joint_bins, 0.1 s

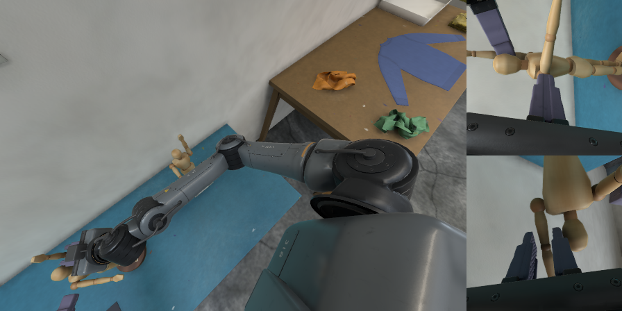R joints 52 3 -75 96 -9 -54 64, 518 243 311, 67 61 -42, -66 75 3, 24. L joints -23 49 26 116 -52 14 135, 454 333 271, 64 -69 -34, -23 26 -94, 0. Torso joints 359. Base. Camera 193 -50 810, 22 -34 -91, -83 -55 0

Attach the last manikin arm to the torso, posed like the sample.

129 132 128 137 127 121 126 65 125 126 135 125 128 133 125 0 128 128 128 128
